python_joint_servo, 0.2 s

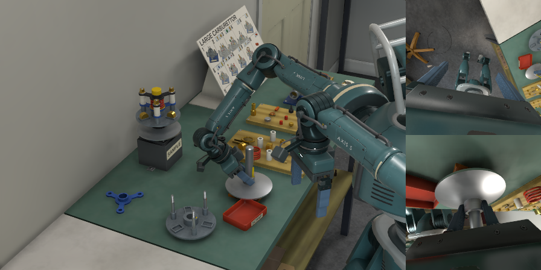R joints -58 115 17 95 -62 84 -163, 260 -450 59, -64 8 -76, -12 -99 0, 38. L joints 133 32 -95 107 130 -97 75, 340 93 393, 0 0 -100, 0 -100 0, 110. Torso joints 431. Base. Camera 866 1052 1198, -25 -82 -52, -95 31 -2
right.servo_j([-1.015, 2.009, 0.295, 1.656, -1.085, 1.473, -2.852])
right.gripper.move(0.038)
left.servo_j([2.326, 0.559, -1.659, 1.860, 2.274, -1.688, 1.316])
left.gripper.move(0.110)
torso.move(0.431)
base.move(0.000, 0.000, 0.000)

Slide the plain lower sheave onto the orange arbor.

right.servo_j([-1.026, 2.012, 0.298, 1.649, -1.082, 1.467, -2.857])
right.gripper.move(0.000)
left.servo_j([2.324, 0.559, -1.660, 1.860, 2.273, -1.688, 1.315])
